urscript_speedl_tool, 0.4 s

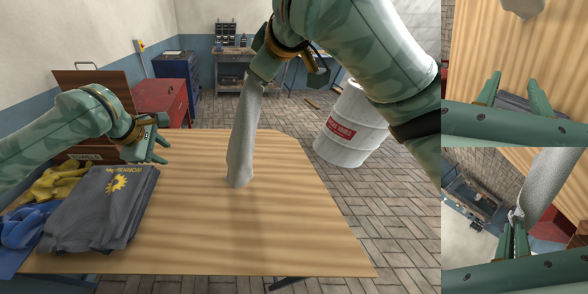R 101 107 390, -1 62 79, -60 63 -50, 4. L -168 308 316, 25 88 40, 0 41 -91, 44. Base. Head 0 42. Camera 1388, 0 67 74, 100 0 0

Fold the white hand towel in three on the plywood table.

speedl(in_tool([-0.014, -0.018, -0.018, -0.02, 0.02, 1.01]), a=5) # right
rq_move(249) # right
speedl(in_tool([0.021, -0.012, 0.039, -0.18, 0.48, -0.15]), a=5) # left
rq_move(153) # left
set_base([0.000, 0.000, 0.000])
set_head([0.00, 0.00])
